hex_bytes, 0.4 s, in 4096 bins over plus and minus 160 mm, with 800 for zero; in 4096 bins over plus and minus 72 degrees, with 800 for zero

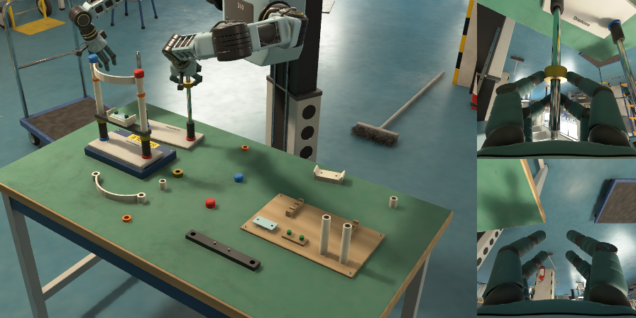R -510 879 2132, 28 92 27, -70 1 71, 29, tips 18 -23 131, 19 23 131, -19 23 131, -19 -22 131. L -169 801 1819, 8 73 68, -100 1 10, 27, tips 18 20 131, 19 -23 131, -19 -6 126, -19 6 126. Base. Camera 1787, 0 52 85, 100 0 0

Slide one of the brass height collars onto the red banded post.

800800800800800800BC3800800800800800800800800800800800800AC2808AF1800800800E56800800800800800800800800800800800800800800800
